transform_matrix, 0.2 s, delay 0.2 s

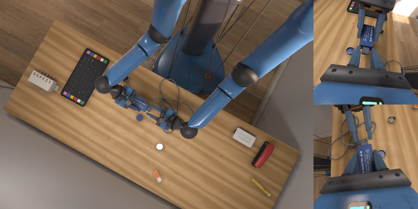R 412 -296 899, 24 66 -72, 94 -34 0, 44. L 434 -236 901, -28 -78 -56, -94 33 0, 31. Base. Camera 457 -208 1960, -5 -1 -100, -15 99 0
right matrix: 0.246 0.940 0.235 0.412 0.673 -0.340 0.657 -0.296 0.698 -0.003 -0.716 0.899; gripper: 0.044
left matrix: -0.181 -0.944 -0.277 0.434 -0.527 0.331 -0.783 -0.236 0.830 0.004 -0.557 0.901; gripper: 0.031
base: 0.000 0.000 0.000

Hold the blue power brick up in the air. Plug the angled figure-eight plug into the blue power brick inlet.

right matrix: 0.245 0.941 0.235 0.412 0.673 -0.339 0.657 -0.296 0.697 -0.003 -0.717 0.899; gripper: 0.034
left matrix: -0.182 -0.943 -0.277 0.435 -0.528 0.331 -0.782 -0.233 0.830 0.004 -0.558 0.907; gripper: 0.036
